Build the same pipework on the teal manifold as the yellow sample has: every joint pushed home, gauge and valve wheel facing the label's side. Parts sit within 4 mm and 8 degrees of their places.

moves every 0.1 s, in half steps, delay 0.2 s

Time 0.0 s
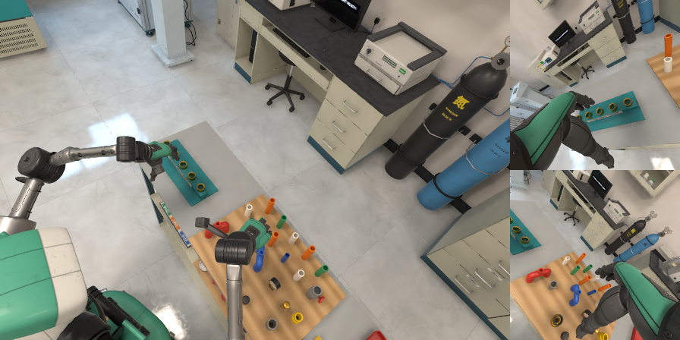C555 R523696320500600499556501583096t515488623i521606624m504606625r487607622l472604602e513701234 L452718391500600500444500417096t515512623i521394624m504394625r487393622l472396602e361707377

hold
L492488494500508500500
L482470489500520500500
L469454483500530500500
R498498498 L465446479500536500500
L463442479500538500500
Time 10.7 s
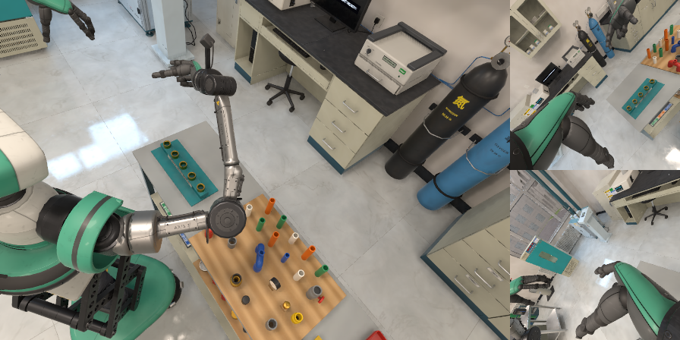C555 R454634423402507516518545588096t515488623i523606624m506606625r490540566l479539560e508669324 L382638447500600500408500462096t515512623i521394624m504394625r487393622l472396602e323659414

R552422496452510634500e505518454
R576438504446508638500e505516452
R598460509440506640500
R615484514438504644500
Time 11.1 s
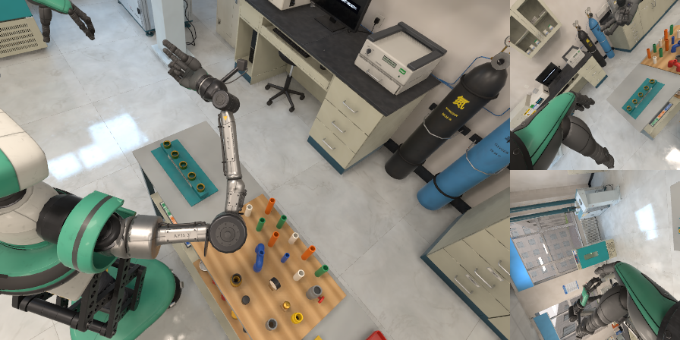C555 R464616423433434535470566568096t515488623i523606624m506606625r490540566l479539560e509672315 L382638447500600500408500462096t515512623i521394624m504394625r487393622l472396602e323659414

R625512518441502646500
R627544518441502646500
R623574514442500644500
R610598507444502642500
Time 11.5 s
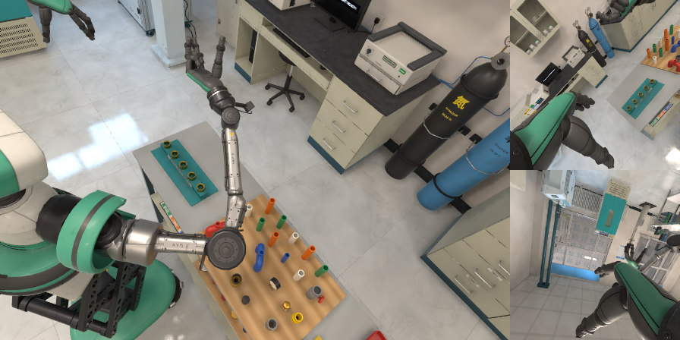C555 R491617428512428568417531547096t515488623i523606624m506606625r490540566l479539560e509674305 L382638447500600500408500462096t515512623i521394624m504394625r487393622l472396602e323659414

R596618499446504640500
R578634490448508636500
R561648480450514632500
R547662471450522626500e493508464
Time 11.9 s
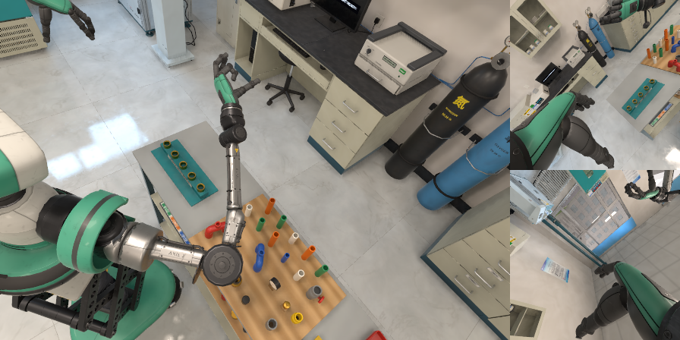C555 R513643429555496583422464550096t515488623i523606624m506606625r490540566l479539560e507675295 L382638447500600500408500462096t515512623i521394624m504394625r487393622l472396602e323659414

R535678461446526618500e491510468
R526682449443532606500
R520678437443534588500
R514664432444534570500
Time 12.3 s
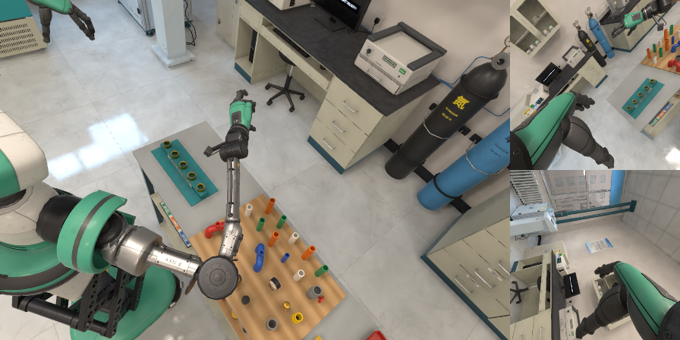C555 R520681420541568561477443579096t515488623i523606624m506606625r490540566l479539560e505676288 L382638447500600500408500462096t515512623i521394624m504394625r487393622l472396602e323659414

R508644430448530556500
R504622430451526544500e498504492
R502602434457522533500e498506494
R500582442465518527500e498504494
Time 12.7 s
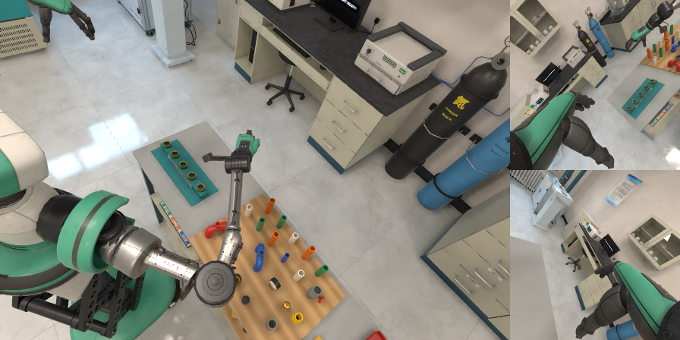C555 R521715402513597520517478596096t515488623i523606624m506606625r490540566l479539560e504676285 L382638447500600500408500462096t515512623i521394624m504394625r487393622l472396602e323659414

R499564452471512521500e500502498
R497542464478508515500
R497522478488506506500
R498510490494504502500
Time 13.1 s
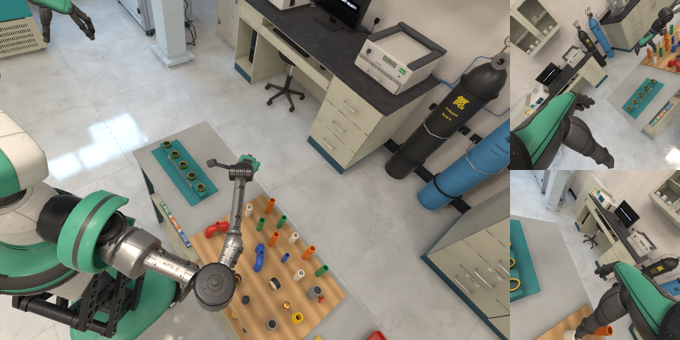C555 R521726393501600503527497596096t515488623i523606624m506606625r490540566l479539560e503677284 L383638447500600500408500462096t515512623i521394624m504394625r487393622l472396602e323659414

hold
hold
hold
R500500500
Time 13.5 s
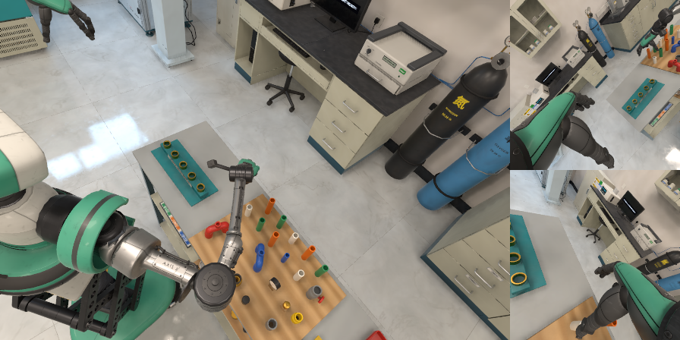C555 R520727392500600500528500596096t515488623i523606624m506606625r490540566l479539560e503676284 L382638447500600500408500462096t515512623i521394624m504394625r487393622l472396602e323659414

Rt500502500i500495501m500498500
R502490498t500507501i500490501m500493500
R506478494t500512501i500486501m500488500
R519484481500504500500t500514501i501488500m500488500
R533504465500510500500t500511500i501489500m500488500
R537540463500510502500t500510500i500489500m500488500
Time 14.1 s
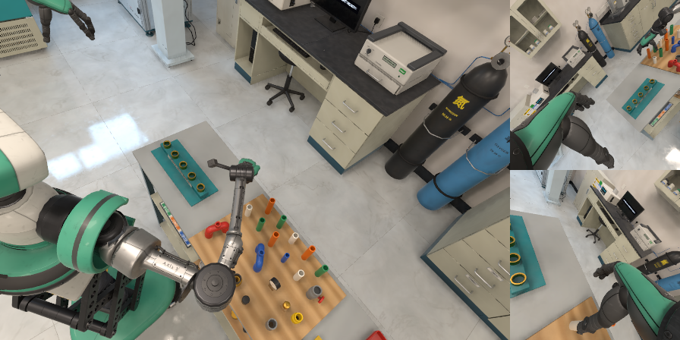C555 R521725391500600500528500596082t515497624i523593626m506597625r490540566l479539560e503676283 L382638447500600500408500462096t515512623i521394624m504394625r487393622l472396602e323659414

R531572469500510500500t500512500i500488500m500488500
R525588473500508500500t500513500i500494500m500488500
R525586473500508500500i500495500m500495500
R527570473500508500500t500503500i500497500m500495500
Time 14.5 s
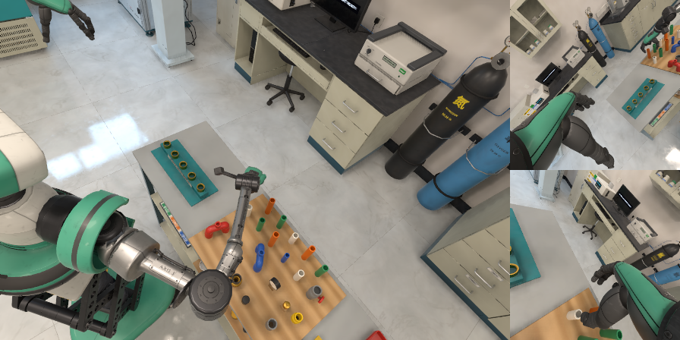C555 R528737384500600500536500593050t515514625i524578626m506580625r490540566l479539560e501676279 L382638447500600500408500462096t515512623i521394624m504394625r487393622l472396602e323659414

R525554475t500499500i500499500m500499500e498506494
R515540484500504498500t500505499i500496499m500495499r500500499l500500499
R508530492t500499500i500499500m501500500r499500500l500501500
R500518498t500505499i500497499m500497499r500500499
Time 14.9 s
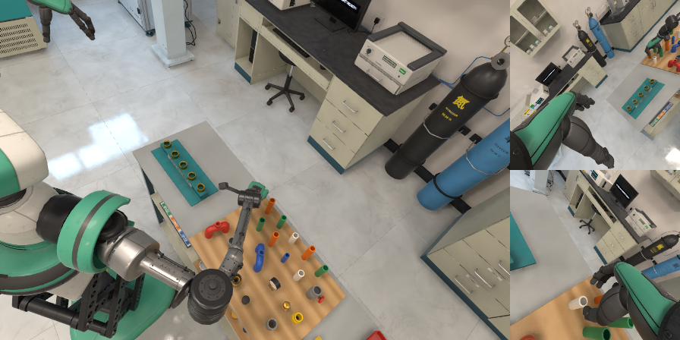C555 R533749379500600500539500592042t515518624i524575625m506576625r490540566l479539559e501676279 L382638447500600500408500462096t515512623i521394624m504394625r487393622l472396602e323659414

Rt500499500i500501500m500501500r500500501l500500501
hold
Rm500501501
hold
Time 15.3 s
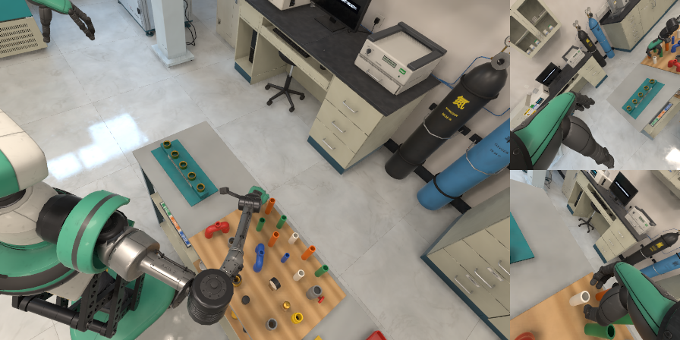C555 R533751379500600500540500592039t515520624i524573625m506574625r490540566l479539560e501676279 L382638447500600500408500462096t515512623i521394624m504394625r487393622l472396602e323659414

R500504498
R498512498502502502500
R496522498t500504501i500496501m500495500
R496530498i500496500
R498532498t500505500i500495500m500494500
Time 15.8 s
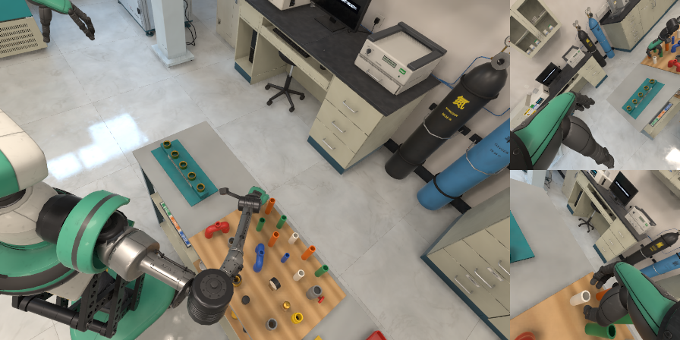C555 R533753378499600500540500591040t515519624i524574625m506575626r490540567l478539560e501676279 L382638447500600500408500462096t515512623i521394624m504394625r487393622l472396602e323659414

R500528498t500506500i500494500m500494500
R500520500t500505500m500494500
R500512500t500505500i500495500m500494500
R500506500t500505500i500494500m500494500
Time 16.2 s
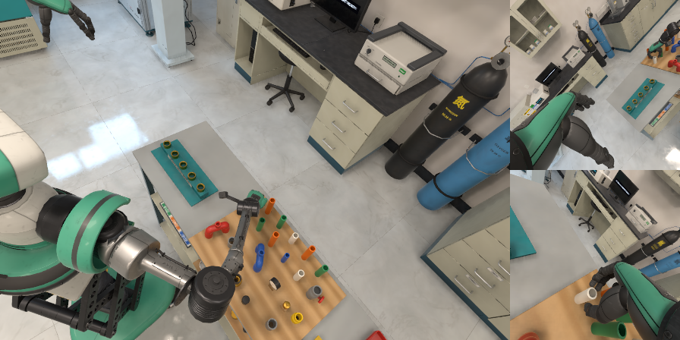C555 R533759378499600501541500591027t515525625i524567626m506567626r490540567l478539560e502676281 L382638447500600500408500462096t515512623i521394624m504394625r487393622l472396602e323659414

Rt500505500i500494500m500494500
Rt500502499i500499499m500499499
Rt500507498i499498499m500498498r500500498l500500499
Rt501512496i499496498m500496497r500500497l501500497
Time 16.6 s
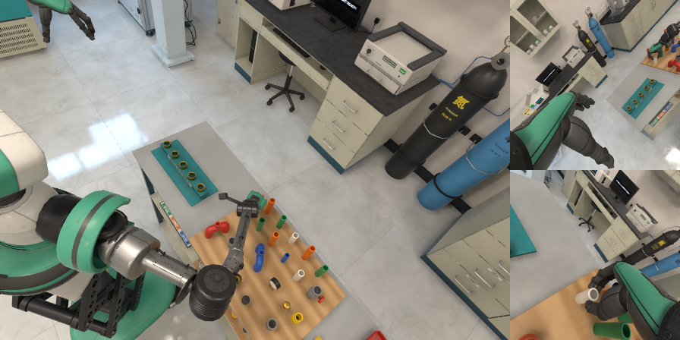C555 R533760378499600501541500591019t515528625i524563626m506561626r490540567l478539560e502677282 L382638447500600500408500462096t515512623i521394624m504394625r487393622l472396602e323659414

Rt501513496i499494498m500494497r500500497
R500486500m500494498r500500497l501501497
R498468500i499493498r500500497l501500497
R490448506r500500497l501500498
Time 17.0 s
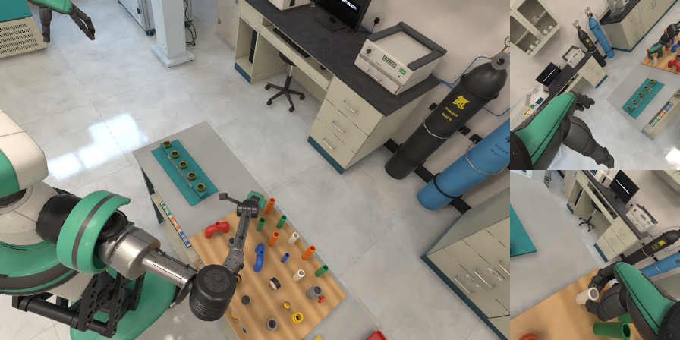C555 R533760378499600500541500591017t515530624i524563625m506562625r490540564l479539557e502676281 L382638447500600500408500462096t515512623i521394624m504394625r487393622l472396602e323659414

R477436517r500500497l500500498
R453440535
R428452554498498500500r500501497l500500498
R412466569
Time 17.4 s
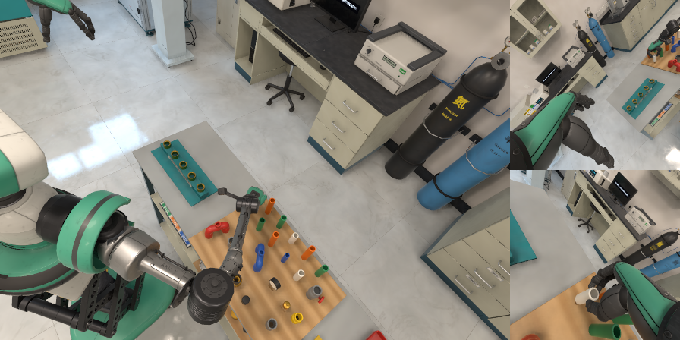C555 R530750380499600501541500591017t515530624i524563625m506562625r490540560l479540554e501675279 L382638447500600500408500462096t515512623i521394624m504394625r487393622l472396602e323659414

R406476573l500501498
R404484573500498500500
R404488571r499501499
R404490571500498500500
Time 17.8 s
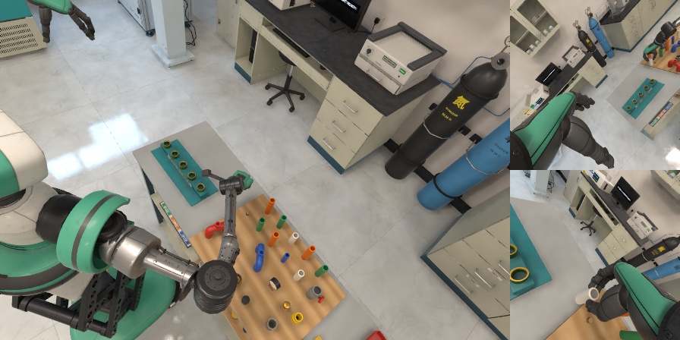C555 R512743394499600500540500592017t515530624i524563625m506562625r490541558l479540552e505677289 L382638447500600500408500462096t515512623i521394624m504394625r487393622l472396602e323659414

R404490573500498500500t502511497r500501499l500501499
R404490573500496500500
R404492573e507510602
R404494571500498500500r500501499
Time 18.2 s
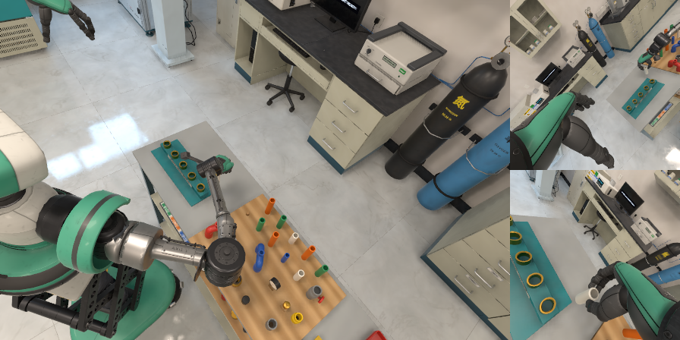C555 R493741408500600500538500592017t515530624i524563625m506562625r490542557l478541551e509680307 L382638447500600500408500462096t515512623i521394624m504394625r487393622l472396602e323659414

R404494573500498500500
R404496571500498500500
R404498571
R408504569500498500500
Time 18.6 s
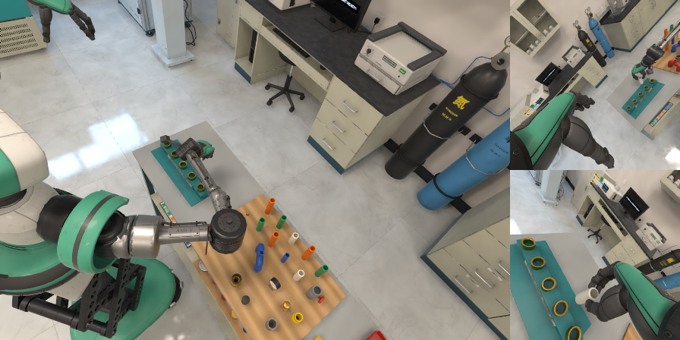C555 R473740423499600499537501593017t516530624i524563625m506562625r490542556l478542551e507682329 L382638447500600500408500462096t515512623i521394624m504394625r487393622l472396602e323659414

R414508565e459508597
R426512556502498500500e460504579
R439512546
R461518529
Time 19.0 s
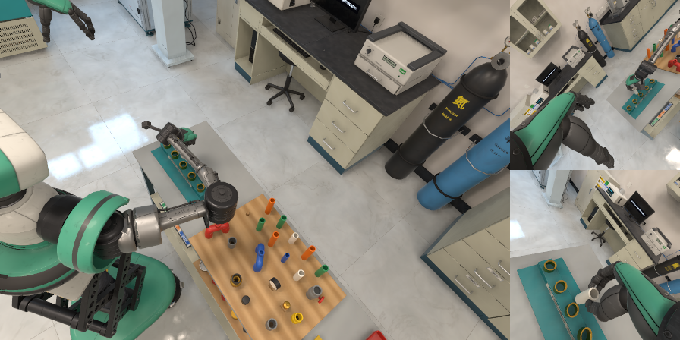C555 R455741437499600499536501593017t516530624i524563625m506562625r490542556l478542551e500684349 L382638447500600500408500462096t515512623i521394624m504394625r487393622l472396602e323659414

R480522513
R494516504
hold
R500500500
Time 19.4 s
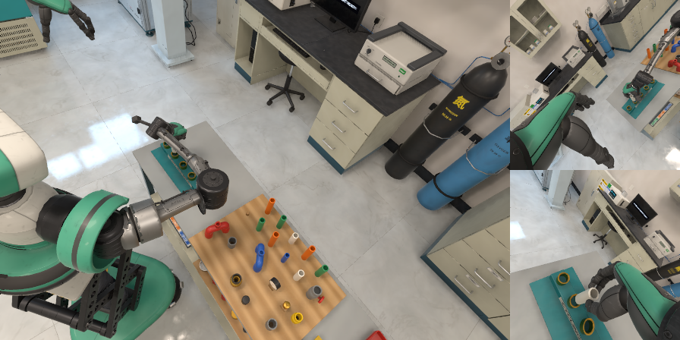C555 R448746442500600499536501593017t516530624i524563625m506562625r490542556l478542551e496686355 L382638447500600500408500462096t515512623i521394624m504394625r487393622l472396602e323659414

hold
hold
R500502498
R500506498498500500500
R500510498496500502500
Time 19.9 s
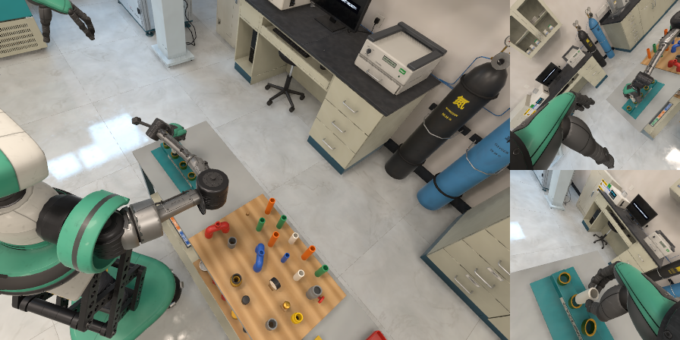C555 R448746442500600500536500593017t516530624i524563625m506562625r490542556l478542551e496686355 L382638447500600500408500462096t515512623i521394624m504394625r487393622l472396602e323659414

R500510500
R500510500498500502500
R500510500
R500510498
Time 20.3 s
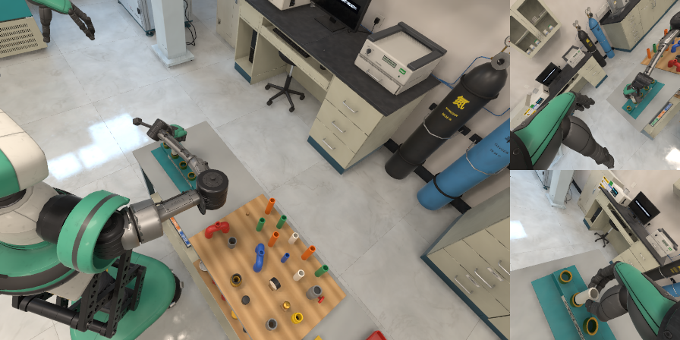C555 R448748442498600498536503593017t516530624i524563625m506562625r490542556l478542551e496687355 L382638447500600500408500462096t515512623i521394624m504394625r487393622l472396602e323659414

R500510498
R500512500
R500512500
R500512500
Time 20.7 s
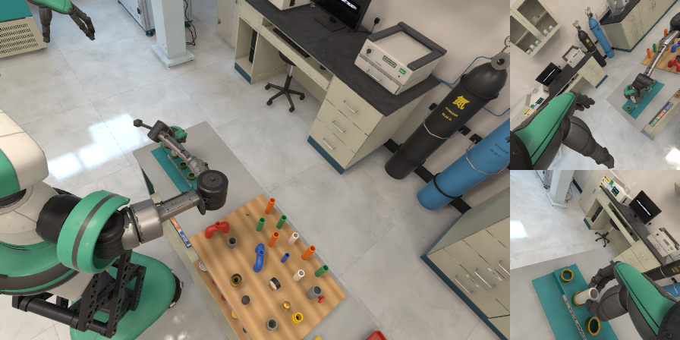C555 R448750442498600498535503593017t516530624i524563625m506562625r490542556l478542551e496688355 L382638447500600500408500462096t515512623i521394624m504394625r487393622l472396602e323659414

R500510500
R500510500
R500510500
R500510498
